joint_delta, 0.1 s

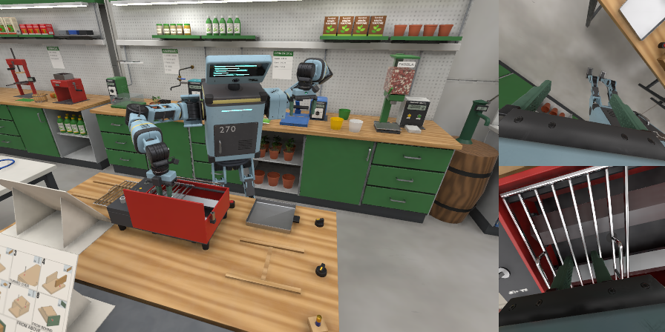R joints 121 52 -119 81 -77 76 55, 533 -398 999, 0 0 -100, 50 87 0, 34. L joints 8 122 39 122 -47 95 -133, 298 314 1258, 0 0 -100, 0 -100 0, 110. Torso joints 487. Base. Camera 1495 -263 1615, -86 21 -46, 24 97 0

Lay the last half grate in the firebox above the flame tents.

R506501503501502508500500 B500500500
